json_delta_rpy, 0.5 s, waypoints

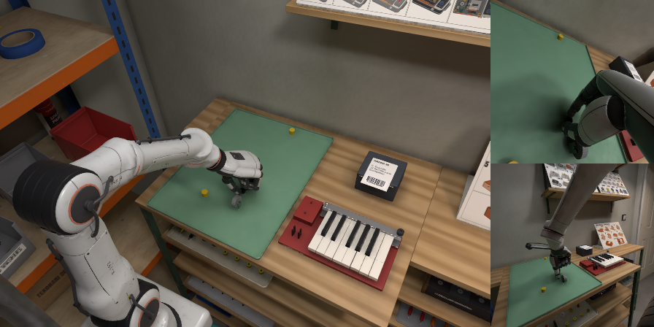R 546 -13 907, -2 2 -100, 83 -55 -2, 1, tips 21 50 176, 23 83 178, 9 62 93, -14 58 82, -30 58 75. Base. Camera -86 -450 1801, 58 38 -71, 47 -88 -9

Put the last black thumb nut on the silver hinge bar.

{"arm": {"position": {"x": 2.7, "y": -25.2, "z": 63.8}, "rotation": {"roll": -0.4, "pitch": -0.3, "yaw": 2.9}, "grip": 0.00, "thumb": {"thumb_x": 1.0, "thumb_y": 8.2, "thumb_z": -2.3}, "index": {"index_x": 1.0, "index_y": -8.3, "index_z": -2.7}, "middle": {"middle_x": 0.2, "middle_y": 1.1, "middle_z": -4.3}, "ring": {"ring_x": -1.1, "ring_y": 2.3, "ring_z": -3.0}, "little": {"little_x": 0.2, "little_y": 0.7, "little_z": -2.1}}, "base": {"forward": -0.1, "left": -0.1, "turn_left": 0.0}}
